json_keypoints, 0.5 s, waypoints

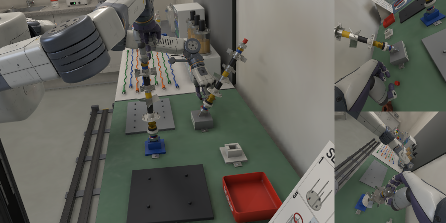R 476 16 327, 1 0 -100, 10 99 0, 21, tips 14 29 124, 24 67 125, 6 63 125, -10 41 57, -21 41 52. L 689 282 42, 0 0 -100, -34 94 0, 9, tips 17 -30 107, 18 -64 108, 7 -43 74, -10 -40 66, -21 -39 59. Camera 491 -976 612, 3 90 -43, 99 -8 -9
{"right": {"points": [475.3, 16.9, 446.6, 473.7, -4.3, 326.7, 478.0, 36.8, 326.6], "thumb": [14.2, 28.9, 124.1], "index": [23.7, 67.0, 125.4], "middle": [5.9, 63.4, 124.5], "ring": [-9.6, 41.0, 57.3], "little": [-21.4, 40.7, 52.0]}, "left": {"points": [688.7, 281.9, 161.9, 683.8, 295.5, 41.9, 693.5, 268.7, 41.9], "thumb": [17.1, -30.1, 106.7], "index": [17.7, -64.0, 107.5], "middle": [6.6, -43.3, 74.1], "ring": [-10.0, -40.1, 65.8], "little": [-21.3, -39.4, 59.4]}}

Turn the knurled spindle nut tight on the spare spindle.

{"right": {"points": [473.9, 16.6, 446.6, 462.5, 9.8, 326.7, 485.2, 23.1, 326.6], "thumb": [17.9, 45.2, 119.2], "index": [22.2, 56.9, 122.5], "middle": [5.7, 57.3, 122.3], "ring": [-10.6, 43.5, 55.4], "little": [-21.4, 41.7, 51.1]}, "left": {"points": [688.5, 282.0, 162.1, 683.7, 295.5, 42.1, 693.3, 269.1, 42.1], "thumb": [17.2, -29.7, 107.1], "index": [17.6, -64.0, 107.4], "middle": [6.6, -43.3, 74.2], "ring": [-10.1, -40.3, 65.3], "little": [-21.3, -38.6, 60.1]}}
